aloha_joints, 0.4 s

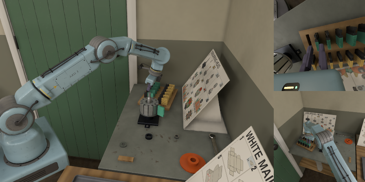R joints 1 60 0 53 -14 91 24, 714 28 87, -15 23 -96, 84 54 0, 17. Torso joints 481. Camera 63 -749 606, 52 71 -47, 81 -59 -1
[0.021, 1.044, -0.004, 0.929, -0.238, 1.596, 0.427, 0.24, 0.481]

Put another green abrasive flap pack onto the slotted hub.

[0.022, 1.048, -0.003, 0.936, -0.230, 1.578, 0.433, 0.24, 0.481]
